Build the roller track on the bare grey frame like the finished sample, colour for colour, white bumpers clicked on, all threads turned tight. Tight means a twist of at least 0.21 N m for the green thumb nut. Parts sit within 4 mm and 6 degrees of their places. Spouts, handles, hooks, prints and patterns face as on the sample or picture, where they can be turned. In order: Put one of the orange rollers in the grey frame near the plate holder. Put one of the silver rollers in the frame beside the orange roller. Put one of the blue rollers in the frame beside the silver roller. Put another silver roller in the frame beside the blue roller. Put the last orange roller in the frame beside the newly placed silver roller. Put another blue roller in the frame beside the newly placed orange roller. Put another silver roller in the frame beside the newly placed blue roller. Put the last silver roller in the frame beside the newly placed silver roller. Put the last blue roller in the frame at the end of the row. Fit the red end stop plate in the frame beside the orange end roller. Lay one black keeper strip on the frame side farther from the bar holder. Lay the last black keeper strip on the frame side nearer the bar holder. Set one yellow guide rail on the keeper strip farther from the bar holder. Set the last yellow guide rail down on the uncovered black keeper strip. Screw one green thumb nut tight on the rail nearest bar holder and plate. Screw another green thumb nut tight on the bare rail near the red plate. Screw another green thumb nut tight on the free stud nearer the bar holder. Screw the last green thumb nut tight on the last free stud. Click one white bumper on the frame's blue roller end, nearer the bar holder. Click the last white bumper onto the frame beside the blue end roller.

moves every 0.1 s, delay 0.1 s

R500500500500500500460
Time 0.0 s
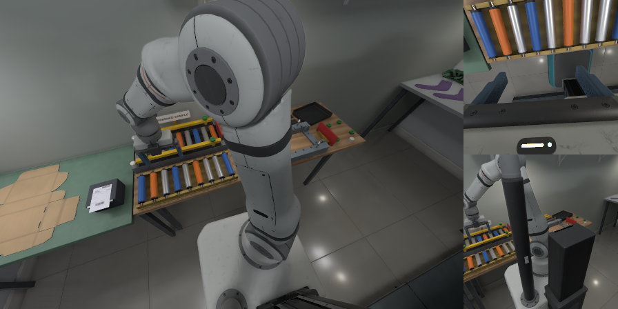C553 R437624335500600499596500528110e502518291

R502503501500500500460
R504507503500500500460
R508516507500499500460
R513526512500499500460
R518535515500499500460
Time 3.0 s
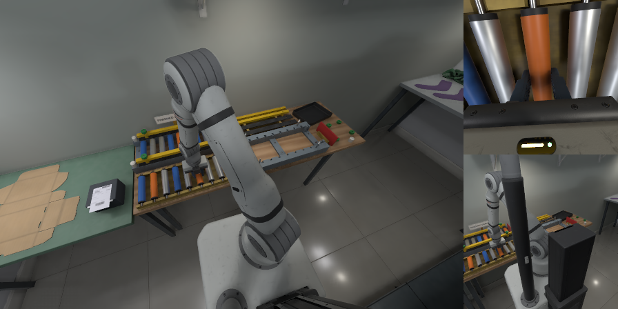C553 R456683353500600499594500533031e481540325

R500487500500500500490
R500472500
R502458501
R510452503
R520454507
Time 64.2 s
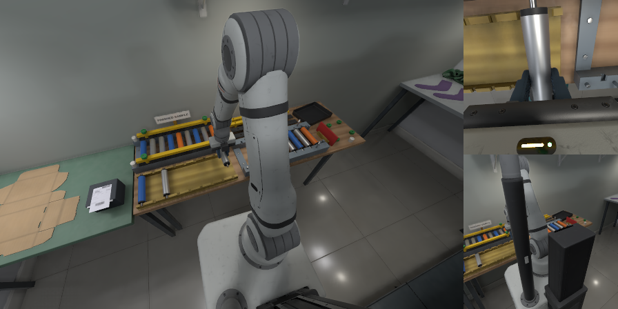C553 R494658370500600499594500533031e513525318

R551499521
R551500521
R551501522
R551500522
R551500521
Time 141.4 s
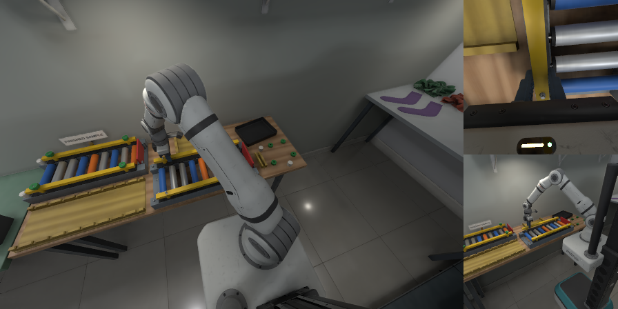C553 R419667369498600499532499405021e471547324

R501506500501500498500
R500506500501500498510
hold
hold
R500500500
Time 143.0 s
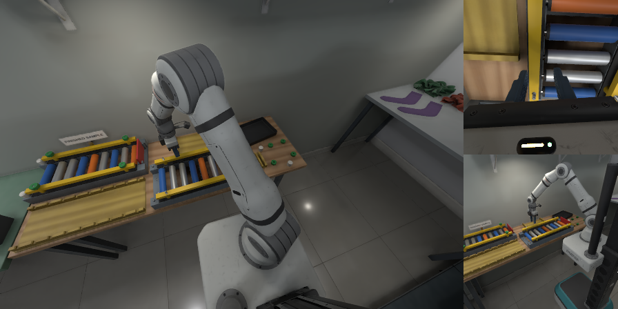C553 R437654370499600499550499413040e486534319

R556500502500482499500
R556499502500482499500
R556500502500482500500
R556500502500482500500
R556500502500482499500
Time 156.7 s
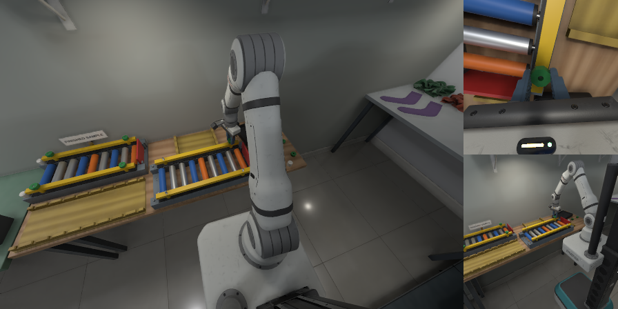C553 R497663396500600499462501592029e512536336

R500500500500558500500
R500500500500558500500
R500500500501558500500
R500500500501557500500
R500500500501557500500
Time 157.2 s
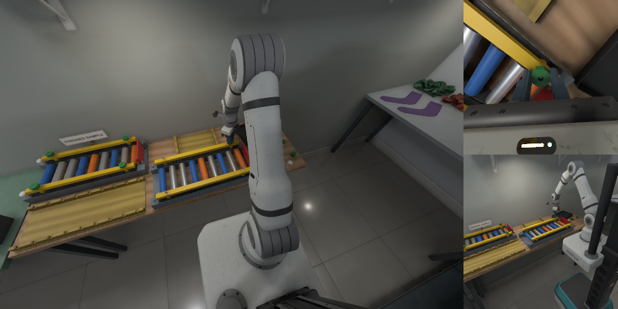C553 R497663396500600499561500579029e512536336

R500500500501558500500
R500500500501558500500
R500500501501558500500
R500500501501558500500
R500500501501558500500
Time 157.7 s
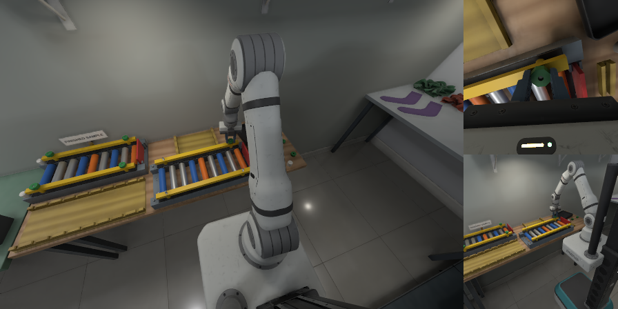C553 R497663396500600499600500497029e512537336

R500500501501557500500
R500500501501557499500
R500500500501558499500
R500500500501558499500
R501500500500558499500
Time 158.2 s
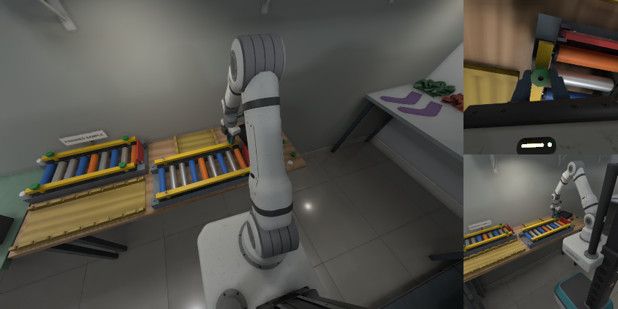C553 R497663396500600499548499412029e512537336

R501500500500558499500
R501500500501558499500
R501500500500557499500
R501500500500557499500
R501500500500554499500
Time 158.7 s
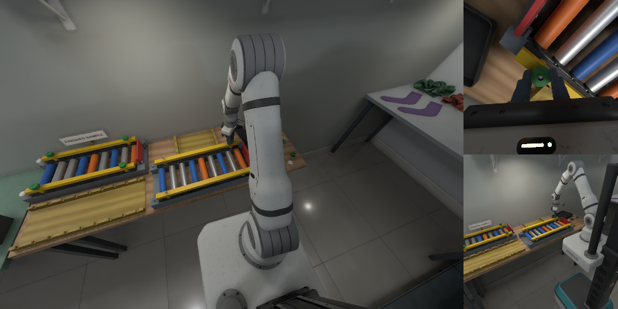C553 R497663396500600499448499415029e512537336

R500500500500538499500
R500500500500519499510
R500500500500507499508
hold
hold
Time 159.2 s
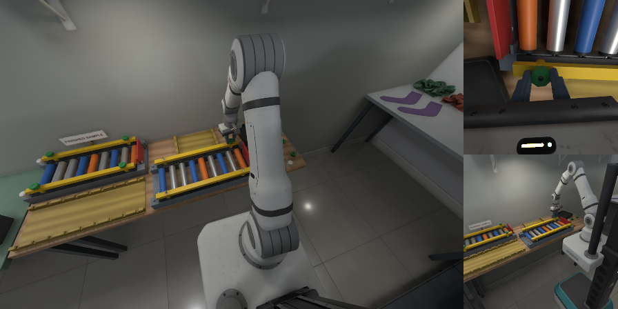C553 R497663396500600499410500457037e512537336

R500500500500496500500
R501500500500477500500
R501499499500456500500
R500499499500444500500
R500500500500442500500
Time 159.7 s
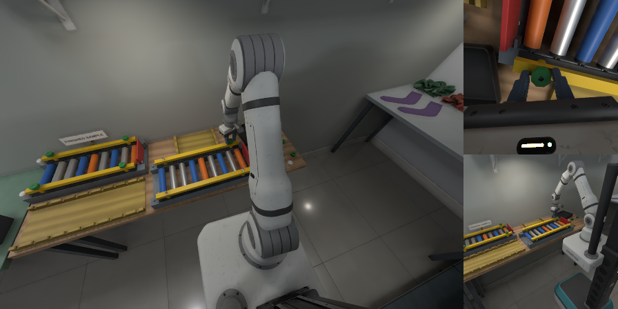C553 R497663396500600500436500423037e512536335

R500500500500442500500
R500500500500443500500
R500499500500443500500
R500500500499442499500
R500500500499442499500
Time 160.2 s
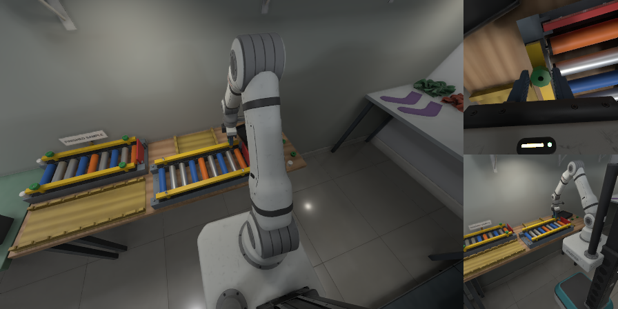C553 R497663396500600500534500406037e512536336

R500500500500442500500
R500499500500443500500
R500500500500443500500
R500500500499442500500
R501500500499442500500
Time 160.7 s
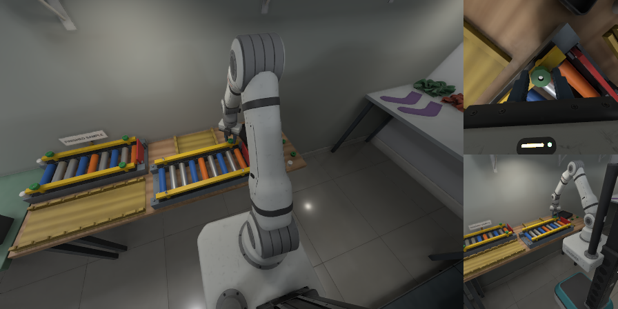C553 R497663396500600500598500482037e512537336

R500500500500442500500
R500500499500443500500
R500499499500443500500
R500499500500442500500
R500500500500442500500
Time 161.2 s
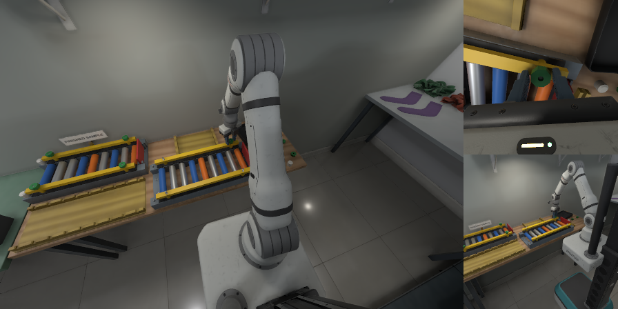C553 R497663396500600499565500576037e512536336

R500500500500442500500
R500500500500443500500
R500500500500443500500
R500500500500442499500
R500500500500442499500
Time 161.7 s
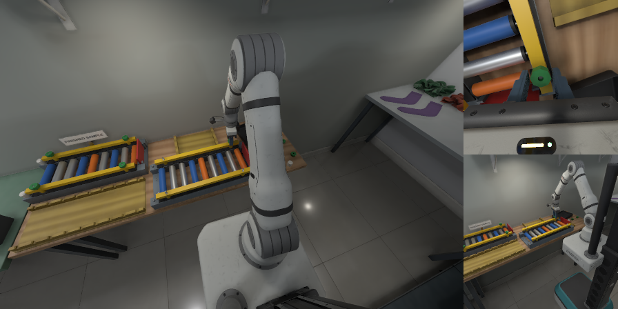C553 R497663396500600499476501597037e512537336

R500499500500442500500
R500499500500446500485
R500500500500463500500
R500500500500481500500
R500500500500493500500
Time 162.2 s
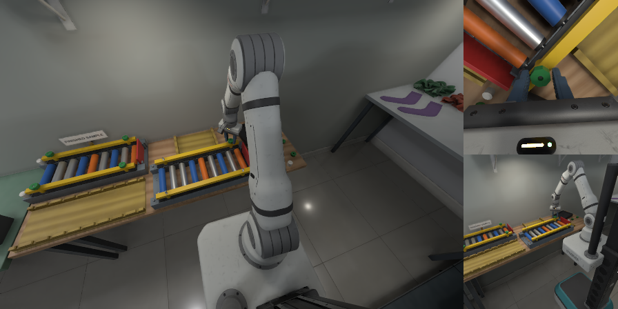C553 R497663396500600500407501536030e512537336

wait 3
R500500500500500500490
hold
hold
R500500500500523500500
R500500500500546500500
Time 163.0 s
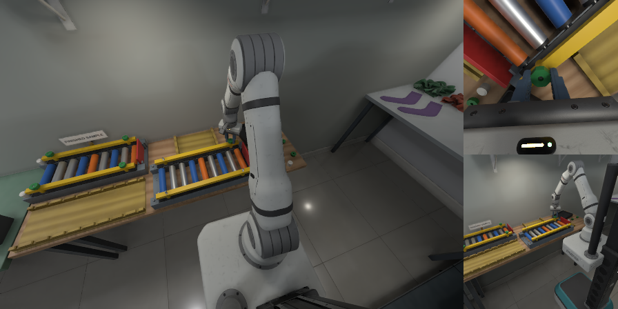C553 R497663396500600500410501543029e512537336

R500500500500557500500
R500500500500558500500
R500500500501558500500
R500500500501558500500
R500500500501557500500
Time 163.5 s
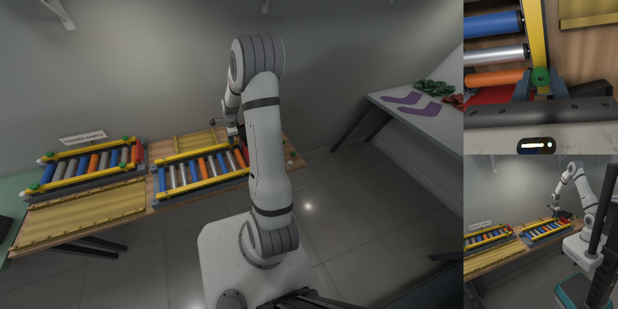C553 R497663396500600499492501600029e512537336

R500500500501557500500
R500500500501558500500
R500500500501558500500
R500500500501558500500
R500500500501558500500
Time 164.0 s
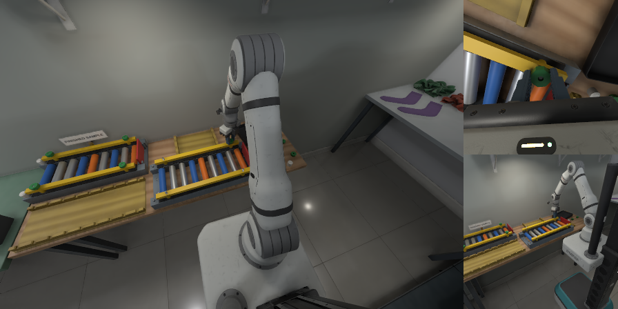C553 R497663396500600499582501557029e512537336

R500500500501558500500
R500500500501557499500
R500500500501557499500
R500500500501558499500
R500500500500558499500
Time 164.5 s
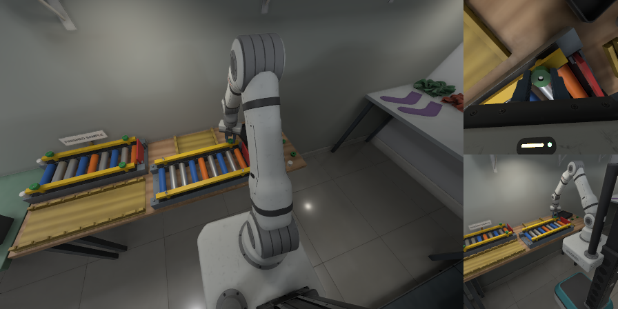C553 R497663396500600499590500457029e512537336

R500500500500558499500
R500500500500557499500
R500500500500557499500
R500500500500558499500
R500500500500558499500
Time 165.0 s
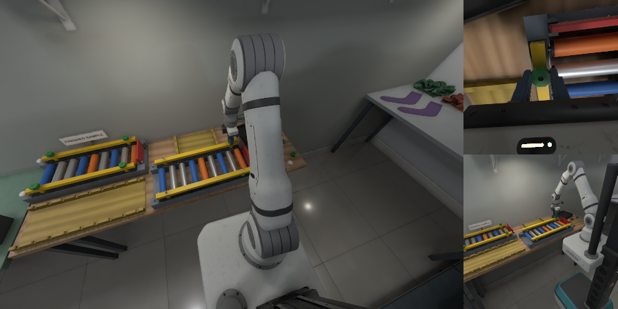C553 R497663396500600500509500400029e512537336

R500500500500558500500
R500500500500558500500
R500500500500558500500
R500500500500554500500
R500500500500537500500
